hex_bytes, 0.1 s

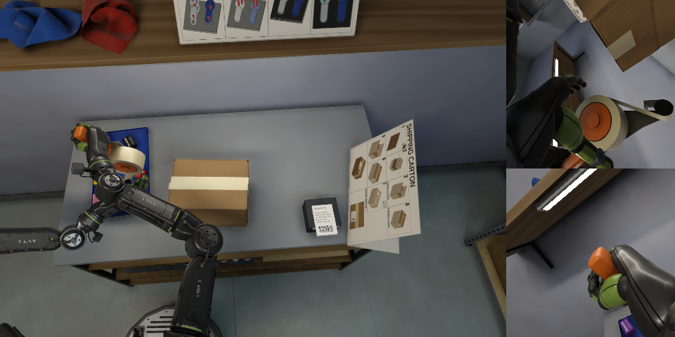R -517 809 511, -90 18 41, 36 -26 90, 0, tips 11 53 110, 19 34 95, 6 38 67, -11 32 64, -20 30 69. L -400 950 432, 1 0 100, -100 4 1, 96, tips 15 24 116, 21 -118 116, 4 -121 115, -13 -120 113, -28 -116 93. Base. Camera 1237, 1 90 44, 100 -1 0

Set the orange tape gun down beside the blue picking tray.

800800800800800800FFF8008008008008008008008008008008008008008008007FE802879800800800000800800800800800800800800800800800800800800800800800800
